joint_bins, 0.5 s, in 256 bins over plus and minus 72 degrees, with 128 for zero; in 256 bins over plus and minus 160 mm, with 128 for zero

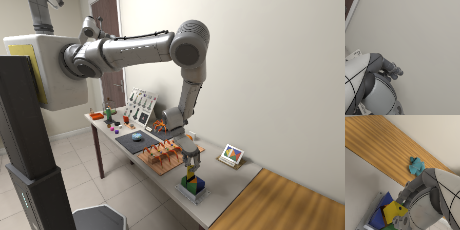R joints 43 100 -96 118 -131 71 -21, 238 -598 110, 0 -1 -100, -32 -95 1, 20, tips 16 32 134, 26 67 136, 7 68 135, -11 47 60. L joints 69 53 -19 126 -123 90 -40, 572 70 633, 46 -84 -29, -79 -53 31, 104, tips 9 10 133, 25 -112 135, 6 -113 135, -11 -113 131. Torso joints 860. Base. Camera -318 -827 570, 81 47 -35, 51 -86 2

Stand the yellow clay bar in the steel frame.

126 119 126 122 126 129 132 12 128 128 128 128 128 128 128 128 128 128 128 128 128 128 128 128 128 128 128 255 128 128 128 128 128 128 128 128 128 128 128 128 128 128 128 128
